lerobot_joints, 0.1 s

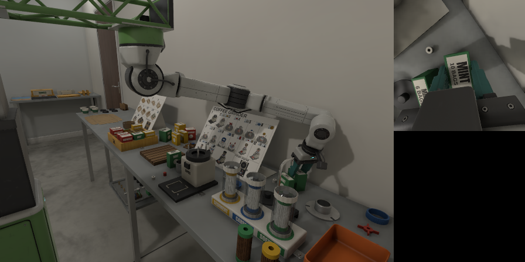R joints 12 78 95 52 -67 -93 -129, 825 -338 72, 16 32 -93, 89 -45 0, 41. Torso joints 442. Base. Camera 23 -685 483, 59 75 -30, 79 -62 1
{"j1.pos": 11.5, "j2.pos": 78.4, "j3.pos": 94.6, "j4.pos": 52.5, "j5.pos": -67.3, "j6.pos": -92.7, "j7.pos": -129.5, "grip.pos": 44, "t1.pos": 441.6, "forward.pos": 0.0, "left.pos": 0.0, "turn_left.pos": 0.0}

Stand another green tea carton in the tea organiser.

{"j1.pos": 10.8, "j2.pos": 77.7, "j3.pos": 90.1, "j4.pos": 54.2, "j5.pos": -63.8, "j6.pos": -96.1, "j7.pos": -129.1, "grip.pos": 41, "t1.pos": 442.1, "forward.pos": 0.1, "left.pos": 0.0, "turn_left.pos": 0.0}
